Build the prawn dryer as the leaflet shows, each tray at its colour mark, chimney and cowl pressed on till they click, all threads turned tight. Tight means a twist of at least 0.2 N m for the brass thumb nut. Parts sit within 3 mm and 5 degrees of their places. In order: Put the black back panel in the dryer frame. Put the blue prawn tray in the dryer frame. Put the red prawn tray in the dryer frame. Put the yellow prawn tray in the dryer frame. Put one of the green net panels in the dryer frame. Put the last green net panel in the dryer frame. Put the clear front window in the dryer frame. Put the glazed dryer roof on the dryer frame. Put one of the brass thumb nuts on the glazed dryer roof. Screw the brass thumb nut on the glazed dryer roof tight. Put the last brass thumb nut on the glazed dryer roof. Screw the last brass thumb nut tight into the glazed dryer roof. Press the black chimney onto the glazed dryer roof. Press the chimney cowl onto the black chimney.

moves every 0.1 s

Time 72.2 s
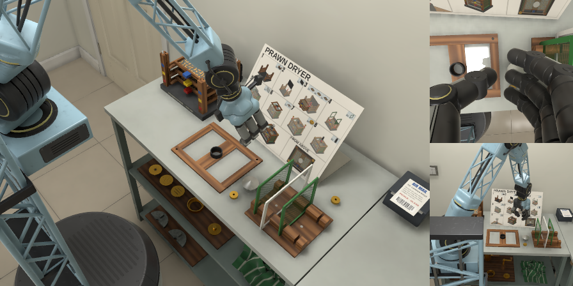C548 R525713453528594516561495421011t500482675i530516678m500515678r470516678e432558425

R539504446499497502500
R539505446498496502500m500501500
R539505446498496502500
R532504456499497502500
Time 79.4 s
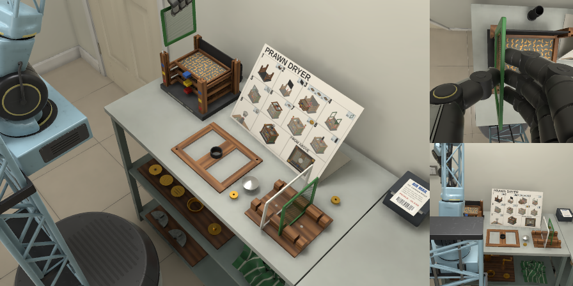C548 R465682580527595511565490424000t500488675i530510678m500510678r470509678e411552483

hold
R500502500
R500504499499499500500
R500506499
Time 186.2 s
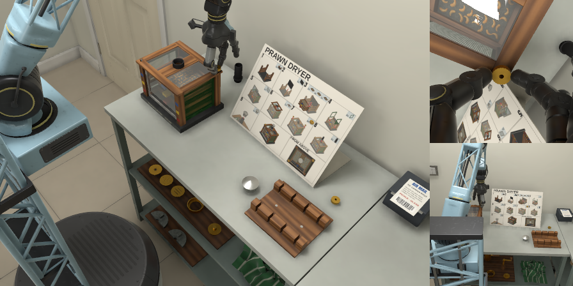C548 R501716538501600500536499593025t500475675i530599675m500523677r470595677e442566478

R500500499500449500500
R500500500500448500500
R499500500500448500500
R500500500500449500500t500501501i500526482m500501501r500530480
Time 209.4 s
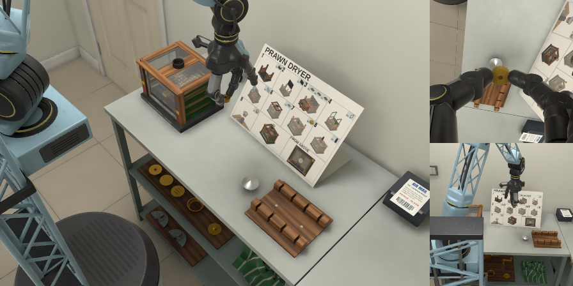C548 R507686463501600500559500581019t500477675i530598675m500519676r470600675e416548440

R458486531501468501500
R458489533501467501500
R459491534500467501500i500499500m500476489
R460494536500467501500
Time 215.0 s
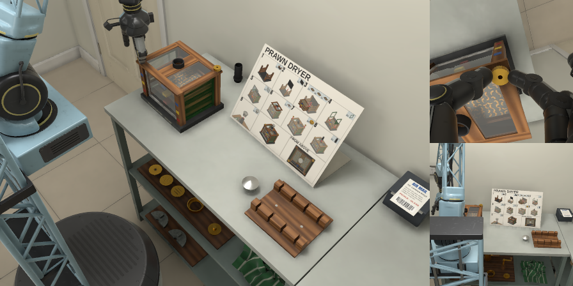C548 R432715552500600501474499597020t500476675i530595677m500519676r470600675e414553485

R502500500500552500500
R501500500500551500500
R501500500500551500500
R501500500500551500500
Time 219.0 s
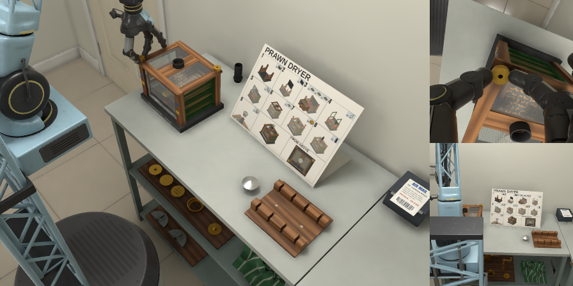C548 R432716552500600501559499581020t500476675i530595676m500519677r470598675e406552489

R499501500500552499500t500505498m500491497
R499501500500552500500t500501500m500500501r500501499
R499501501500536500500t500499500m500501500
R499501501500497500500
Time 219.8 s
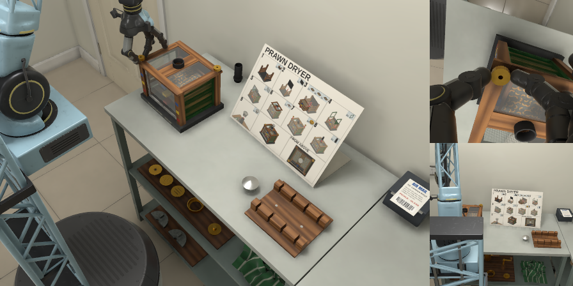C548 R432716552501600501556499583025t500474675i530596676m500522677r470599674e405552490

R500500501500448500500t500501500m500499500
R500500500500449500500
R500500500500449500500
R500500500500448500500t500501499
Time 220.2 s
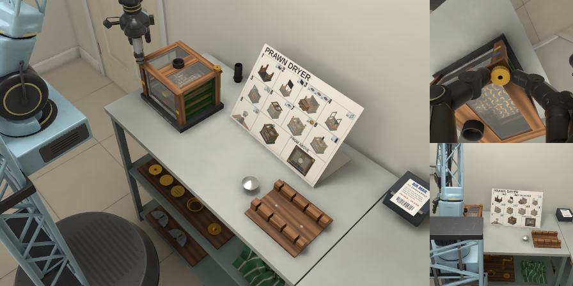C548 R432716552501600501476499597025t500474675i530596675m500522677r470599674e412553486

R500500500500448500500
R500500500500448500500
R500500500500449500500
R500500500500449500500t500501500
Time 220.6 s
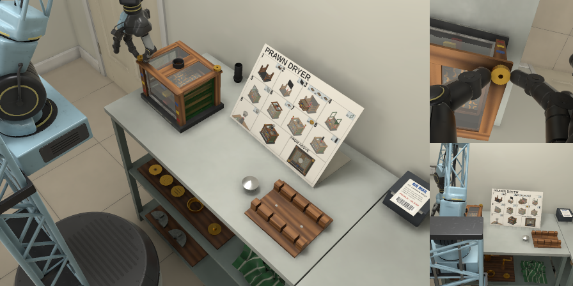C548 R432716552500600501416500555025t500474675i530596675m500522677r470599674e419555482

R500500500500449500500e524507488
R500500499500448500500t500499500i500528482r500525483
R500499499500448500500t500503499i500525485m500493498r500522486
R500500499499450500500t500508498i500512492m500486495r500510494
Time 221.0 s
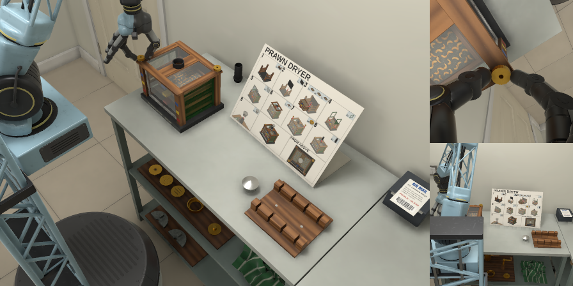C548 R432716552500600501402500482024t500474675i530619662m500521677r470619662e429558477

R500500500500479500500t500510497i500496503m500482494r500492505
R501500500500518500500i500492506m500484494r500492506
R500500500500545500500t500509497i500492505m500483494r500492505
R500500501500553500500i500492505r500492505
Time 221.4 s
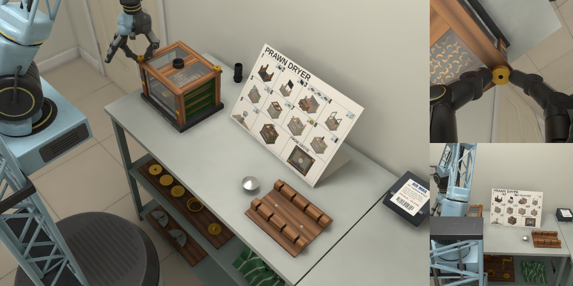C548 R432716552500600501400500509020t500476674i530609669m500520677r470609668e428557478

R501500501500553500500t500509497i500492505r500492505
R501500501500552500500i500492505r500492505
R500500501500552500500i500492504r500492504
R500500500500552500500
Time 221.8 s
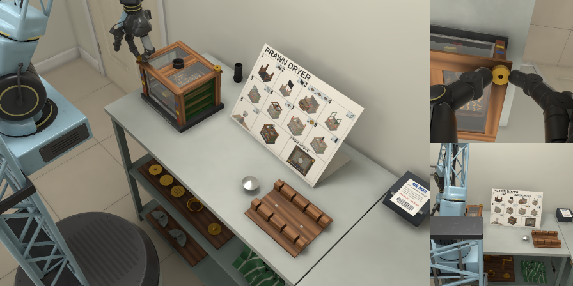C548 R432716552500600501427499568020t500476674i530601674m500519677r470601674e419555483

R500500500500552500500
R500500500500552500500t500510497i500496502r500496502
R500500500500552500500
R500501500500552500500
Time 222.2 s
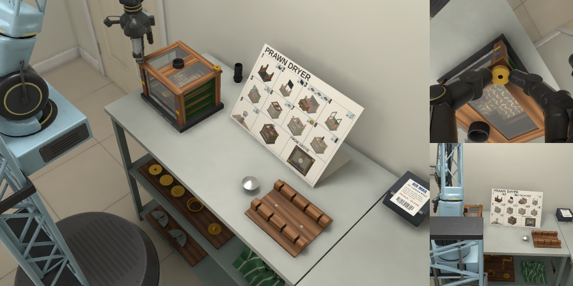C548 R432716552500600501503499600020t500476675i530596676m500519677r470595676e411553487

R500501500500551500500
R500500500500551500500
R500500500500551500500
R500500500500552499500t500506498m500491497
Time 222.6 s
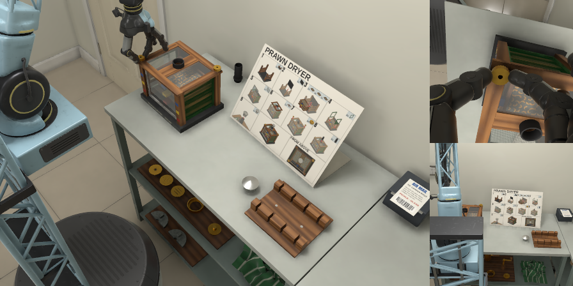C548 R432716552500600501570499571020t500476675i530595677m500519677r470594677e405552490

R499500500500552499500t500501500m500498500
R499501500500547500500t500499500m500501500
R500501500500529500500
hold
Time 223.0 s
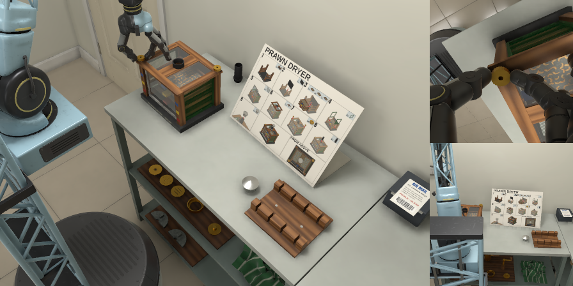C548 R432716552501600501597499525023t500474675i530595677m500521677r470594677e399552494

hold
R500500500500496500500
R500500500500479500500
R500500500500460500500
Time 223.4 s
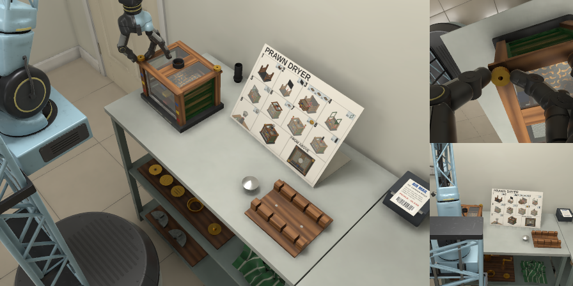C548 R432716552501600501590499543024t500474675i530595677m500521677r470594677e400552493

R500500500500449500500m500498499
R500500500500448500500
R500500500500448500500
R500500500500448500500t500502499m500497499e519502489
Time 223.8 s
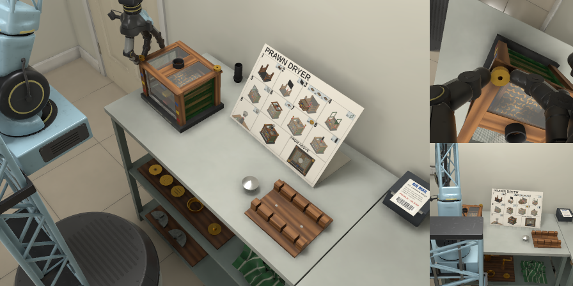C548 R432716553501600501545499589024t500474675i530595677m500521677r470594677e406552490

R500500500500448500500
R501499500500449500500
R500499500500449500500
R500500500500448500500m500498500
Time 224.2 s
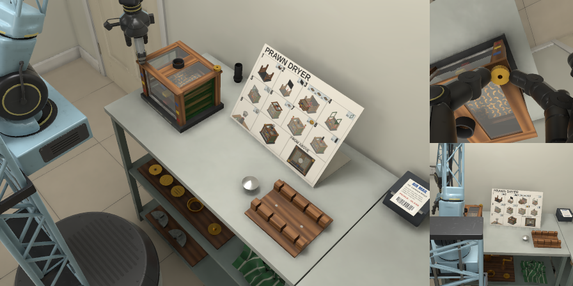C548 R432716552501600501463499593023t500474674i530595677m500520676r470594677e413553485

R500500500499448500500
R500500500499449500500t500502500
R500500500500449500500
R500500499500448501500t500503499
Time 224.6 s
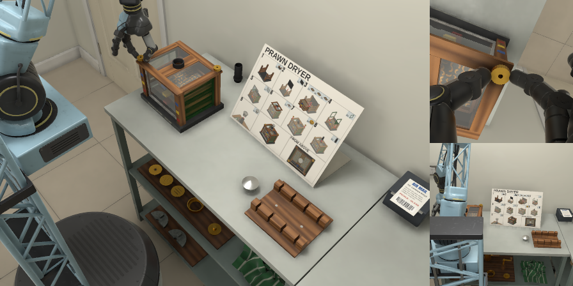C548 R432716552500600501414500551023t500474675i530595677m500521677r470594677e421555482

R500500499500448500500t500499501i500507496m500500501r500508496
R500500499500449500500t500502500i500528482m500494499r500528482
R500500499500449500500t500506499i500520488m500487496r500521488
R501500500500467500500t500511497i500506497m500481493r500506497
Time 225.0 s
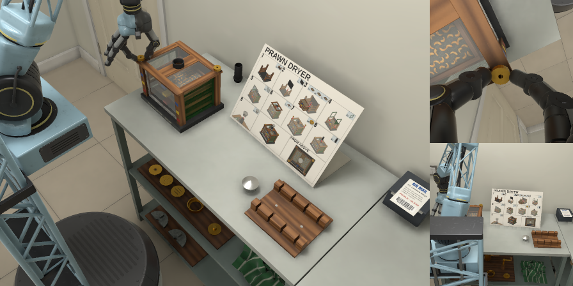C548 R431716552500600501404500472021t500475675i530616664m500520678r470617664e430558477

R501501500500506500500i500492505r500492505
R500500501500539500500t500510497m500481493r500493505
R500500500500552500500t500508498i500492505m500483494r500493504
R501500500500553500500i500492505r500492504
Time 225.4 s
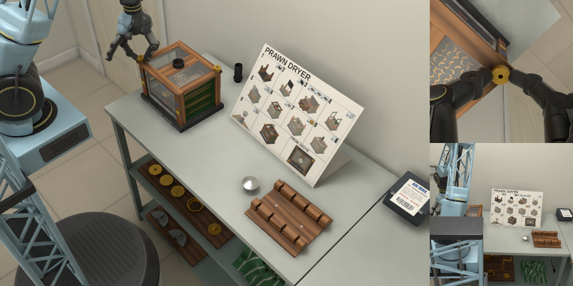C548 R432716552500600501402500522020t500476675i530606671m500519677r470607670e425557479

R501500500500552500500t500508498i500492505m500485495r500493504
R501501500500552500500t500506498i500494503m500487495r500493504
R500501500500552500500t500505498m500488496r500493503
R500501500500552500500i500498501m500489496r500496502
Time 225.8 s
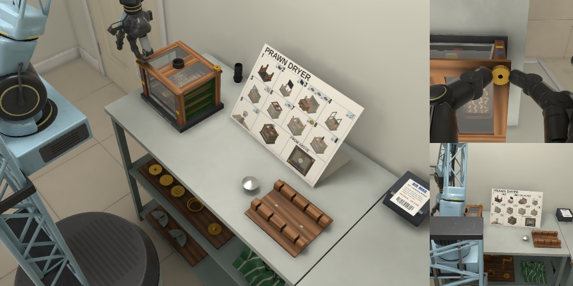C548 R432716552500600501444499583020t500476675i530598675m500519677r470597675e417554484

R500501500500552500500t500505499i500497501m500490497r500497501
R500501500500552500500m500489496r500498501
R500501500500552500500t500507498m500487495
R500501500500551500500i500499500
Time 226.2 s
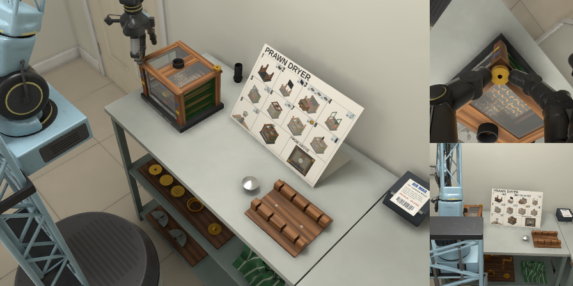C548 R432716552500600501507499600021t500475675i530595676m500519677r470595676e410553488

R499501500500551500500m500488496e487499508
R499501500500552500500
R499501500500552500500t500506498m500491497
R499501500500551500500t500502499m500497499
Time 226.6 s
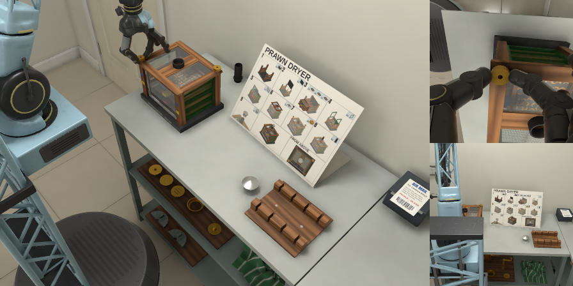C548 R432716552500600501579499561021t500476675i530595676m500519677r470595676e404552491

R499501500500549500500t500499500m500500499
R499501501500518500500m500501500
R499500501500478500500t500499500
R500500500500453500500t500499500
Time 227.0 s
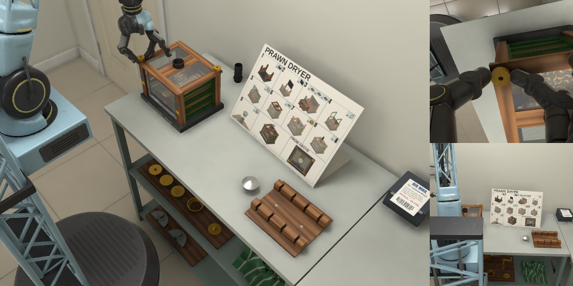C548 R432716552500600501583499556024t500474675i530595676m500522678r470595676e402552492

R500500500500448500500t500498500
R500500500500448500500
R500500500500448500500
R500500500500448500500
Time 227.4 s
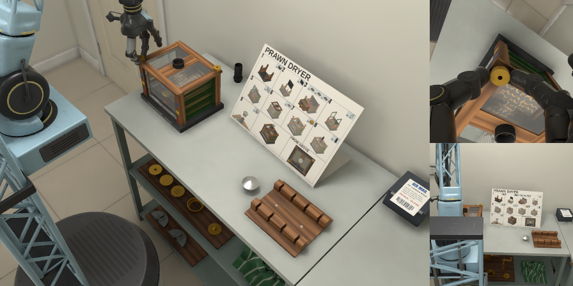C548 R432716552500600501522499598025t500473675i530595676m500521678r470595676e408553489

R500500500500448500500i500510495m500502500r500510495
R500500500500448500500t500501500
R500500500500449500500t500502500
R500500500500449500500e521504489
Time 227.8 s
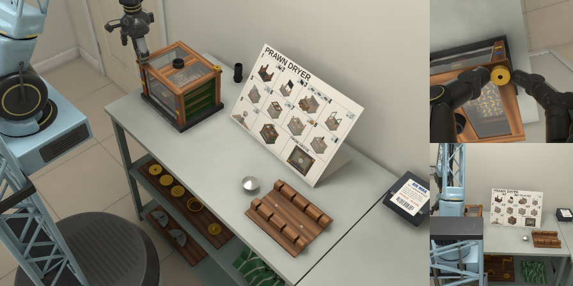C548 R432716552500600501450499586026t500473675i530604671m500523678r470604672e414554485

R500500500500448500500t500501500i500510494m500501500r500510494
R501500499500448500500i500511493r500511493
R500500499500449500500
R499500500500449500500i500505497r500505496
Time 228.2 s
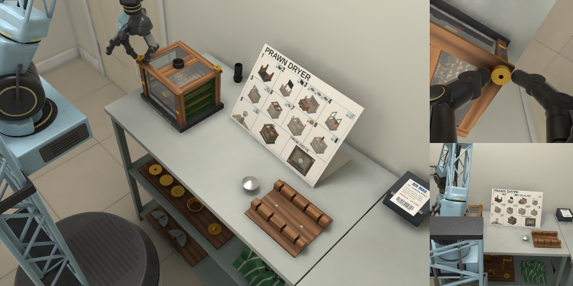C548 R432716552500600501404500529027t500474675i530614665m500524678r470614666e423556481

R500500500500449500500t500502500i500511491m500498500r500511491
R500500499500448500500t500501500i500509493
R500500500500461500500t500504499i500504497m500492498r500504497
R500500500500498500500t500509497i500493506m500486495r500493505
